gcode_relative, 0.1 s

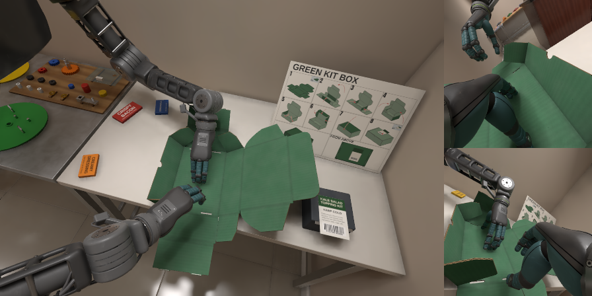R 503 -109 900, 18 36 -91, 42 82 40, 48, tips 15 16 124, 21 78 125, 4 78 125, -13 79 122. L 482 71 814, 2 -5 -100, -13 99 -5, 96, tips 14 15 121, 21 -104 125, 4 -104 125, -12 -105 121. Base. Camera 617 -319 1455, -10 60 -79, 97 24 7

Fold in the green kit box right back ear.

T1 G91 G1 X17.2 Y-15.1 Z-5.9 A-3.0 B2.0 C-4.6 S48.2
